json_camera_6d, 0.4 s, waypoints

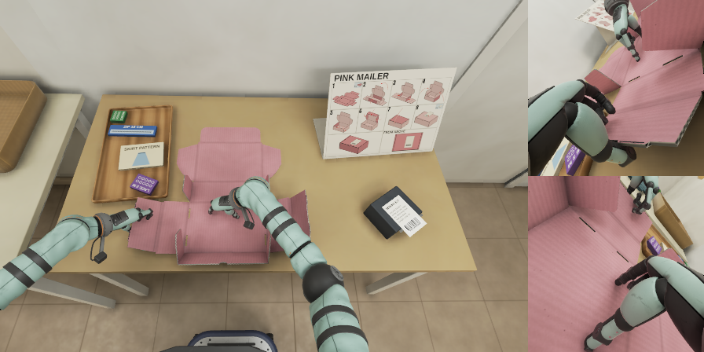R -134 123 942, -7 48 87, -98 -18 2, 54, tips 10 -9 104, 12 78 107, 5 38 53. L -364 142 895, 16 33 93, -74 66 -10, 18, tips 13 -18 90, 14 -60 90, 5 -37 60. Base. Camera 897, 4 -49 -87
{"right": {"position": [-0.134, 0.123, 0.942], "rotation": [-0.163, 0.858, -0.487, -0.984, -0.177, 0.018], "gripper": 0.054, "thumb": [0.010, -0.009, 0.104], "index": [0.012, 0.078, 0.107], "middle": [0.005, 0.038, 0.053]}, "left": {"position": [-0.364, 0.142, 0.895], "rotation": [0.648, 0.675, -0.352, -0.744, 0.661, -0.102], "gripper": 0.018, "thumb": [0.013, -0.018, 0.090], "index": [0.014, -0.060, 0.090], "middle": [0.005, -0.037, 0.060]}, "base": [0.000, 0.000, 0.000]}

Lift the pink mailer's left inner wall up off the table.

{"right": {"position": [-0.133, 0.130, 0.951], "rotation": [-0.163, 0.855, -0.493, -0.984, -0.176, 0.019], "gripper": 0.039, "thumb": [0.012, 0.002, 0.107], "index": [0.013, 0.076, 0.108], "middle": [0.005, 0.038, 0.055]}, "left": {"position": [-0.345, 0.128, 0.859], "rotation": [0.467, 0.778, -0.420, -0.840, 0.539, 0.066], "gripper": 0.011, "thumb": [0.014, -0.023, 0.089], "index": [0.015, -0.056, 0.089], "middle": [0.005, -0.037, 0.055]}, "base": [0.000, 0.000, 0.000]}
